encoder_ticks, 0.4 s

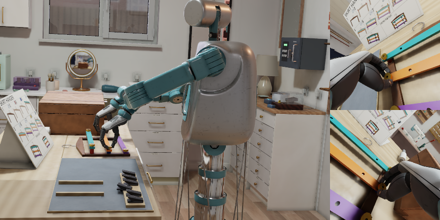R joints 38 35 -39 81 41 -56 10, 564 -253 48, 0 0 -100, 96 29 0, 17, tips 14 30 124, 24 62 125, 7 63 125. L joints 66 9 -97 87 31 -98 120, 465 49 49, 1 1 -100, -80 -60 -1, 16, tips 16 -31 124, 24 -63 125, 6 -62 125. Torso joints 410. Base. Camera 46 2000 530, 9 -98 -15, -99 -10 5
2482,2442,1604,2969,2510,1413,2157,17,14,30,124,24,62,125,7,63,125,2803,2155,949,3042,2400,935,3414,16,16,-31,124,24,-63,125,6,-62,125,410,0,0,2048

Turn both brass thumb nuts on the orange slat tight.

2455,2296,1654,2990,2093,1154,2697,1,18,47,119,23,56,123,6,55,121,2889,2307,834,3193,2353,1282,3091,1,16,-46,119,22,-54,122,6,-55,122,410,0,0,2048
